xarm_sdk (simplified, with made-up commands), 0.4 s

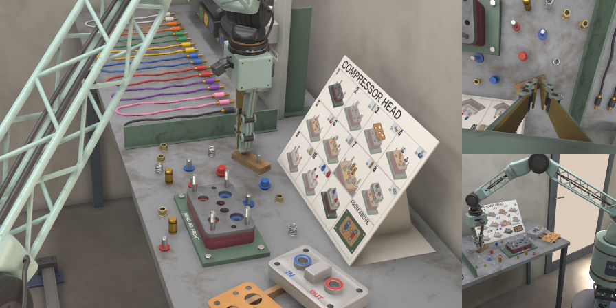R 209 -960 52, 0 0 -100, 76 -65 0, 8. Base. Camera -591 392 930, 45 -74 -50, -84 -54 3
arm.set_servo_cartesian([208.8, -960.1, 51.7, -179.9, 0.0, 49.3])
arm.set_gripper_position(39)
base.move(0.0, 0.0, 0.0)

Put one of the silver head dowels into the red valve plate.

arm.set_servo_cartesian([207.4, -952.4, 85.4, -179.9, 0.0, 49.3])
arm.set_gripper_position(0)
base.move(-0.1, 0.0, 0.0)
